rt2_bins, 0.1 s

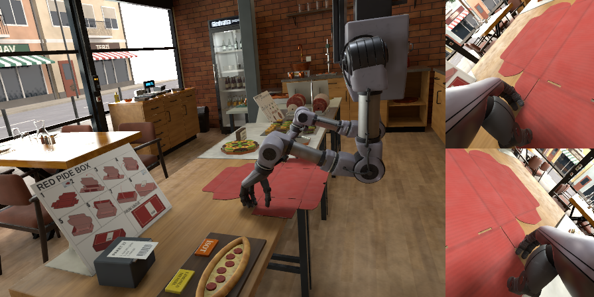R 330 -284 822, -16 -9 -98, 96 23 -18, 45, tips 15 17 124, 23 76 125, 5 77 126, -13 77 122, -34 78 109. L 386 233 824, -13 12 -98, -89 43 17, 45, tips 15 -17 124, 23 -76 125, 5 -77 126, -13 -77 122, -34 -78 109. Base. Camera 145 1269 1339, 32 -91 -27, -95 -30 -11

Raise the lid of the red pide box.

0 130 127 139 128 128 128 136 128 128 128 128 128 128 128 128 128 128 128 128 128 128 128 130 129 139 128 128 128 135 128 128 128 128 128 128 128 128 128 128 128 128 128 128 128 128 128 128
